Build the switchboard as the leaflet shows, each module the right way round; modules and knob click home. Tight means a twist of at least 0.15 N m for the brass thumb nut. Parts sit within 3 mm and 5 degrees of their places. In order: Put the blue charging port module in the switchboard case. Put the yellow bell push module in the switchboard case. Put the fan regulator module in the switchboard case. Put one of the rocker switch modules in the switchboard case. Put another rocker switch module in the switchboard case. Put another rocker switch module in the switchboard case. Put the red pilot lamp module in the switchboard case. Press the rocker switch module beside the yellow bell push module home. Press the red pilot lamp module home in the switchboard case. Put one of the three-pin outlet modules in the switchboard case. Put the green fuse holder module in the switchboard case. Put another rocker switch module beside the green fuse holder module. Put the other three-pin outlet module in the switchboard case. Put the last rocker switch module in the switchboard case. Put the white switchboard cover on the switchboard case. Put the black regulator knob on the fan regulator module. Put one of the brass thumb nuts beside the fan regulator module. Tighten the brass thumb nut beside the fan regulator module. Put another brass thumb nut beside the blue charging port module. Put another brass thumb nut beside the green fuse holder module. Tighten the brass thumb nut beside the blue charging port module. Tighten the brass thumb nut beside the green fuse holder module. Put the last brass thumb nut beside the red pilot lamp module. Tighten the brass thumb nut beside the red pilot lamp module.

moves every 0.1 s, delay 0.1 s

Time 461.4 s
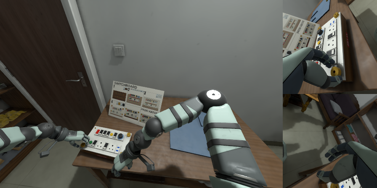C536 R478633288500600500408500462035t513516605i520563606m505563605r492534555e561556316 L412641318500600499419499442031t513482605i520439606m505438605r491466555e395541255

L502505498500439500500t500498500i500502500m500501500
L501504499500440501500t500495500i500505500m500505500e511489502
L501501500500443501500t500494500i500506500m500501500e513493511
L501499500501458500500t500494500i500506500e509499511
L499499499501480500500t500495500i500500499
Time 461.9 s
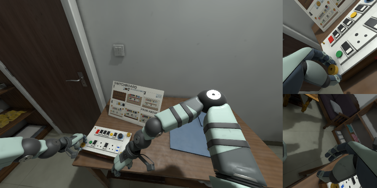C536 R478633288500600500408500462035t513516605i520563606m505563605r492534555e560556316 L413642317501600499511499401025t513478605i520443606m505438606r491466555e398537254

Lt500496499m500501499
Lt500495500i500499500
L499500498500514501500t500495500e499499498
L500500499500536501500i499500500e492502492
L500499499500553500500t500496500m500501500
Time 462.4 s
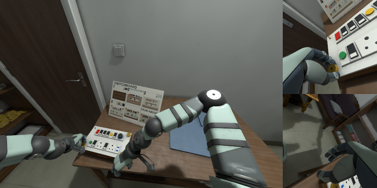C536 R478633288500600500408500462035t513516605i520563606m505563605r492534555e560556316 L412642317500600499507499400019t513471605i520441606m505437605r491466555e397536253

L499499500500559500500
L498499501501562500500t500494498i500505499m500503499
L498498502501563500500t500489495i500508498m500506498r500500498
L499498503501562500500t499484493i500510498m500508498
L500498504501562500500r500500497
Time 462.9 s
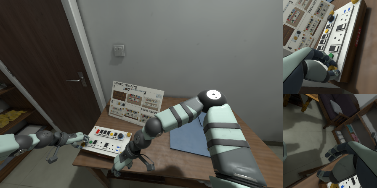C535 R478633288500600500408500462035t513516605i520563606m505563605r492534555e561556317 L412642317500600499416499446012t517468604i520446604m505440605r491466554e395545260

L500498504501563500500i499505499
L501498503501563500500i499504499m500505498r500500498
L503497503501563501500r500500498
L503497503501563501500t496486495r500500498
L504498503500562501500r500500498
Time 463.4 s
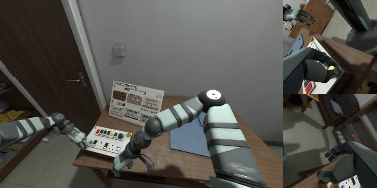C536 R478633288500600500408500462035t513516605i520563606m505563605r492534555e561556316 L411642318499600500415500552009t519466603i519449604m505442604r491466551e409557278

L505498502500563500500
L505498501500562500500t495486494i499505499m500506499r500499498
L505498501500556500500e553504519
L506498501500549501500t495488495m500505499e558503515
L506497500500533501500t494497498i500500499m500502499r500500501e543506510
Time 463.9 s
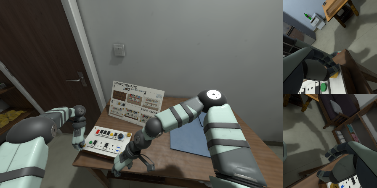C536 R478633287500600500408500462035t513516605i520563606m505563605r492534555e561556316 L410642319500600500502500600000t521459601i519451604m505444604r491465548e434560289

L506497499500515500500t492511502i501494501m500498500r500501504
Lt491522504i501490501m500495501r500502506
Lt490525504i501489501
Lt490524503i500493501m500496501r500500504
Lt491518500m500498500
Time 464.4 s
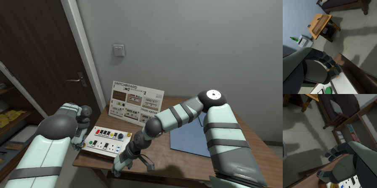C536 R478633288500600500408500462035t513516605i520563606m505563605r492534555e561556316 L411642319500600500523500597024t516477604i520441605m505440605r491467554e439561290

Lt497506500
Lt501498500
hold
hold
hold
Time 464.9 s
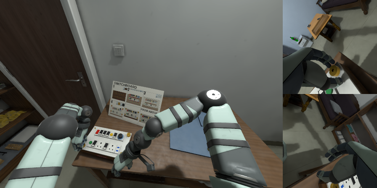C536 R478633288500600500408500462035t513516605i520563606m505563605r492534555e560556316 L411642319500600500523500597033t512484604i520439606m505438605r491466555e438561290

L501500498500481500500
L501500498500462500500
L499498498501450499500
L500496497501444499500
L501494497500440499500
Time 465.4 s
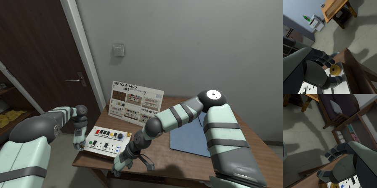C536 R478633287500600500408500462035t513516605i520563606m505563605r492534555e561556316 L412642319500600501469499595032t512483604i520439606m505438605r491466555e418559283

L502495497500439500500
L502498497500439500500
L502499498500438499500
L501500498500439499500
L501500498500439500500
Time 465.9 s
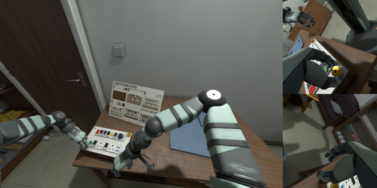C536 R478633288500600500408500462035t513516605i520563606m505563605r492534555e561556316 L412641318500600500401500514032t512483604i520439606m505438605r491466555e400549268

L502499498500438500500
L503499498500438500500
L502500498500438500500
L502503498500438500500
L502504499500439500500t500497500i500504500m500502500
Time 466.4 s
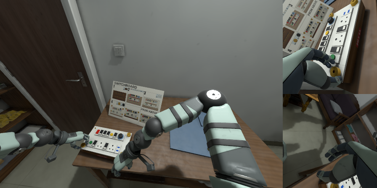C536 R478633288500600500408500462035t513516605i520563606m505563605r492534555e561556316 L412641317500600499445499417032t512483604i520439606m505438605r491466555e396538253

L501502499501443500500t500495500i500506500m500504500e515490508
L501500500501451501500i500506500e512497511
L500499500501471501500t500496500i500506500m500499500
L499499499t500496500i500501500m500499500
L499499498500498500500t500496500
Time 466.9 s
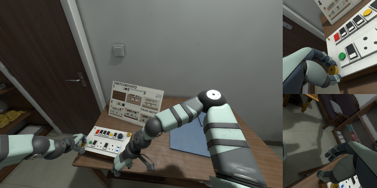C536 R478633288500600500408500462035t513516605i520563606m505563605r492534555e560556316 L413642317500600500520500402024t513478604i520445606m505438606r491466555e400535256

L499500498500504500500t500496500
L499500499500523500500t500496500e495501495
L499500499499543500500t500496500
L499499500500556500500t500496500
L499499500501560500500t500496500
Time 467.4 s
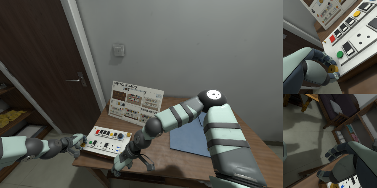C536 R478633288500600500408500462035t513516605i520563606m505563605r492534555e560556316 L412642317500600498479498402019t513472605i520443606m505437606r491466555e396537253

L499499501501561500500t500498499i500504499m500502499
L499498502501563500500t499492497i499507498m500505498r500500498
L499498502501563500500t499486494i499509497m500508497
L500498503501563500500t499484494m500507498r500500497
L501498503501563500500i499507498
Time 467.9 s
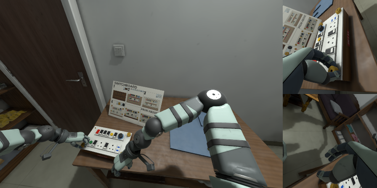C536 R478633288500600500408500462035t513516605i520563606m505563605r492534555e561556317 L412642317500600499403500475013t516470604i520448605m505442604r491466554e399548266

L502498503501563500500r500500498
L502498503501563500500t496486494r500500498
L503498503501563501500r500500498
L504498503501563501500t495486495r500500498
L504498502500563501500
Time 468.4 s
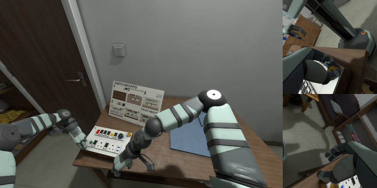C536 R478633288500600500408500462035t513516605i520563606m505563605r492534555e561556316 L411642318500600500435499576012t518470604i520448605m505442604r491466551e414559282

L505498501500558500500r500499498
L505498501500551500500
L504498500500543500500t496489496i499505498m500503499r500500499e549505513
L505497499500528500500t499496499i500502500m500501500r500501500
Lt500501500i500499500m500499500r500501501
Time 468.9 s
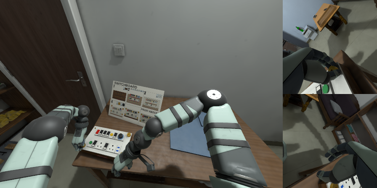C536 R478633287500600500408500462035t513516605i520563606m505563605r492534555e561556316 L411642319500600500519500598012t517470604i520448605m505442604r491466549e437562290

hold
Lt499501500
Lt499501500i499500500m500499500
Lt498503500i500498500m500497500
Lt496509500i500493500m500494501r500500502
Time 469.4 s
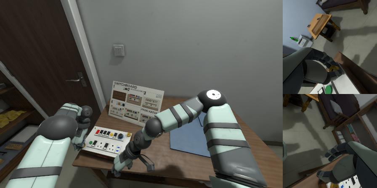C536 R478633287500600500408500462035t513516605i520563606m505563605r492534555e561556316 L411642319500600500524500597017t519472604i520445605m505440604r491466550e438562290

Lt494512500i500493500r500500504
Lt495509500i500493500r500500504
Lt497504500i500498500m500499500r500500504
Lm500501500
Lm500502500
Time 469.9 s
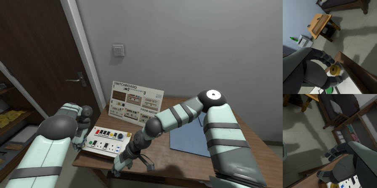C536 R478633288500600500408500462035t513516605i520563606m505563605r492534555e560556316 L412642319500600500524500597034t513483604i520438605m505435605r491467554e438562290

Li500501500m500503500
Lm500503500
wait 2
L500501498500482500500
L500501497500463500500
L498498497500452500500
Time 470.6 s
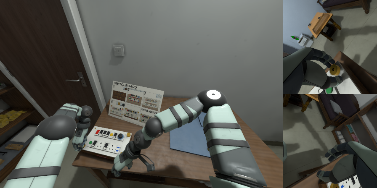C536 R477633287500600500408500462035t513516605i520563606m505563605r492534555e560556316 L411643319500600500506500600032t513483604i520439605m505439605r491467555e427562288

L499495497500447500500
L501493497500440500500
L502495497500439500500
L502498497500439499500
L501500497500439499500
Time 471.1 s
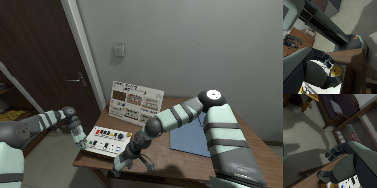C536 R478633287500600500408500462035t513516605i520563606m505563605r492534555e561556316 L412641318499600500418500558032t513483604i520439605m505439605r491467555e406555275

L501499498500438500500
L501499498500439500500e478475464
L502499498501438500500
L502499498501439500500
L502500498500439500500
